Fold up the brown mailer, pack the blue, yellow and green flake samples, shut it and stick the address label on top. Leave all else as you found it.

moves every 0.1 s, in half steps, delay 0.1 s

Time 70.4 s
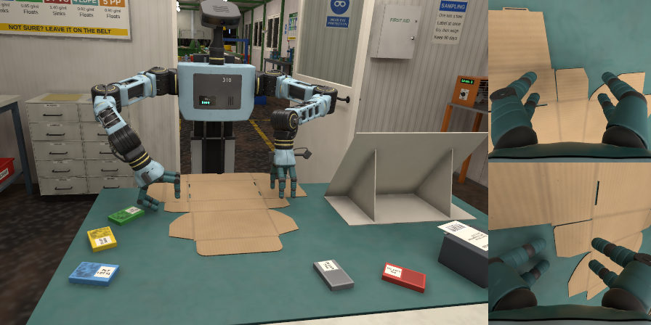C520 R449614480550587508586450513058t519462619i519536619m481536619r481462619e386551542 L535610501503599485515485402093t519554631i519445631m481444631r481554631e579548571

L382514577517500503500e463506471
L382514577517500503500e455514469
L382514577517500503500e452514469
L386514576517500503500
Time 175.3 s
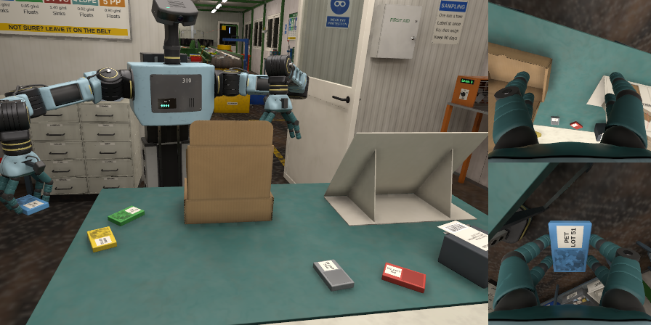C520 R368601445500600500452500412049t519468631i519533631m481533631r481467631e335551514 L532571518505599487592500540111t519566631i519434631m481434631r481566631e555540594

hold
hold
hold
R538490527500486500500
R575482550500470500500
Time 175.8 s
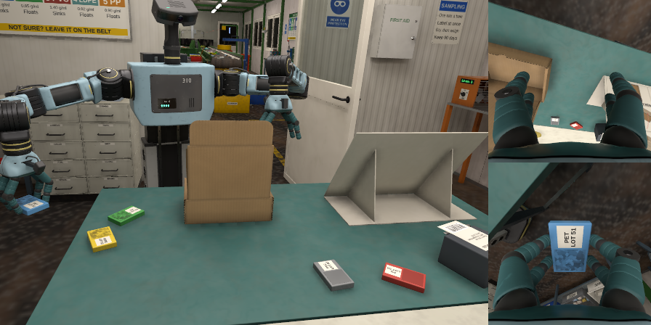C520 R368601445500600500452500412049t519468631i519533631m481533631r481467631e335551514 L532571518505599487592500540111t519566631i519434631m481434631r481566631e555540594

R606478570500458500500
R614476579500452500500
R608478581500448500500
R600478581501446499500
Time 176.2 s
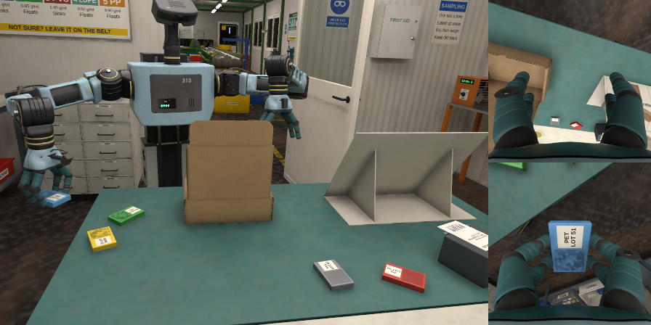C520 R381599453500600500468500405049t519468631i519533631m481533631r481467631e335552514 L532571518505599487592500540111t519566631i519434631m481434631r481566631e555540594

R593480580501446499500
R590480577501446499500
R589482576501446499500
R590482577501446499500
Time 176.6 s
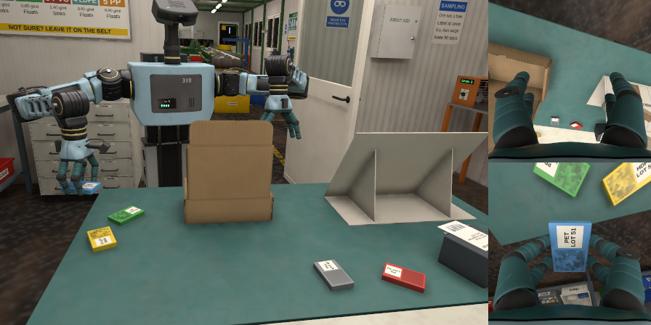C520 R396596464500600500495500400049t519468631i519533631m481533631r481467631e337553512 L532571518505599487592500540111t519566631i519434631m481434631r481566631e555540594

R589480576501446499500e540508472
R589480576501446499500
R590478571500446500500
R590480568500446500500e560502464
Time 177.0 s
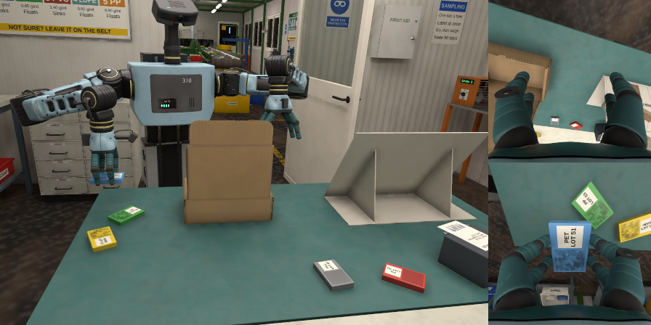C520 R408593474500600500520500402049t519468631i519533631m481533631r481467631e342554508 L532571518505599487592500540111t519566631i519434631m481434631r481566631e555540594

R590478563500446500500e564496462
R590478560501446499500e567484462
R590478557501446499500e575478462
R590478551501446499500e579470464
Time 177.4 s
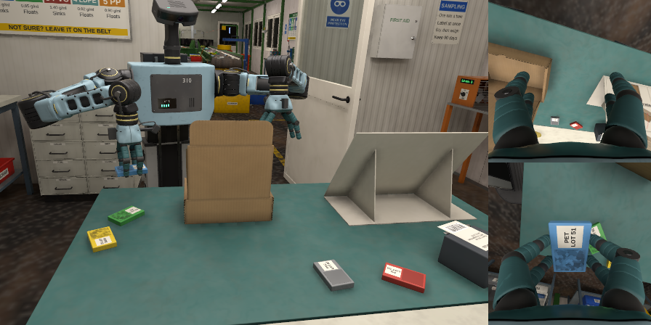C520 R423590485500600500551500414049t519468631i519533631m481533631r481467631e351554503 L532571518505599487592500540111t519566631i519434631m481434631r481566631e555540594

R590478546500446500500e582466467
R590480540500446500500e584468471
R592480536501446499500e585462475
R592482530501446499500e588466481
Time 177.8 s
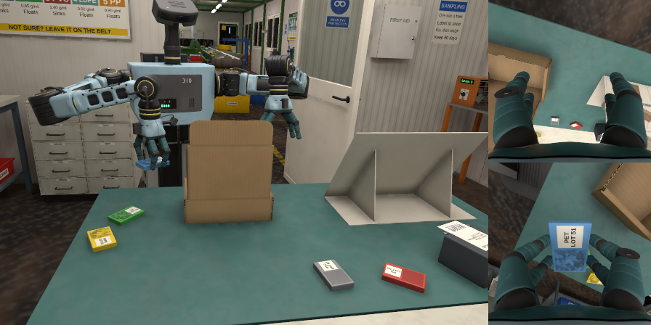C520 R437587492499600500573500432049t519468631i519533631m481533631r481467631e364550497 L532571518505599487592500540111t519566631i519434631m481434631r481566631e555540594

R592484522500446497500
R592486516499446499500
R592490510499446499500
R590492506499446499500
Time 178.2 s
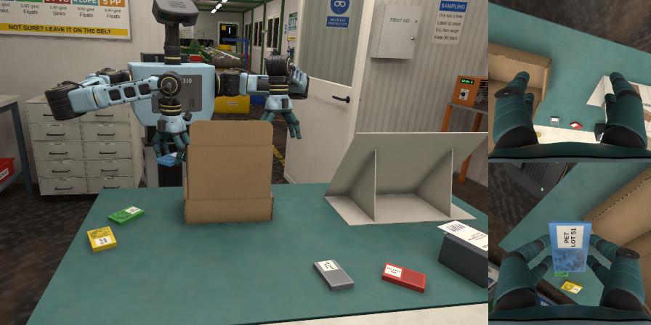C520 R452585496499600500589501455049t519468631i519533631m481533631r481467631e377545495 L533571518505599487592500540111t519566631i519434631m481434631r481566631e555540594

R589498499500446497500
R588504492500448497500
R588508486500448497500
R586514479499448499500
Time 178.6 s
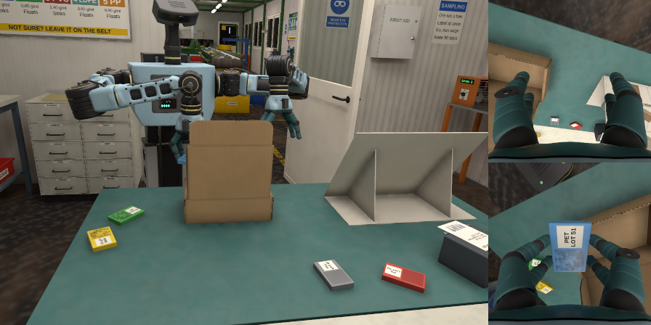C520 R466584496499600501598501482049t519468631i519533631m481533631r481467631e391544495 L533571518505599487592500540111t519566631i519434631m481434631r481566631e555540594

R589528471499454499500
R592544462499464499500
R592564454497476497500
R587578451497484497500
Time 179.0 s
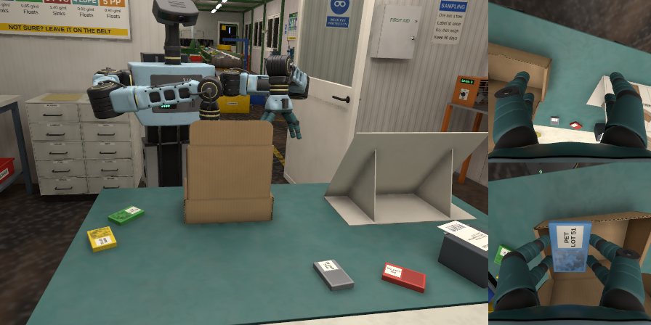C520 R478587493499600501600501505049t519468631i519533631m481533631r481467631e405544499 L533571518505599487592500540111t519566631i519434631m481434631r481566631e555540594

R564588457
R538594468
R516598479
R503596486
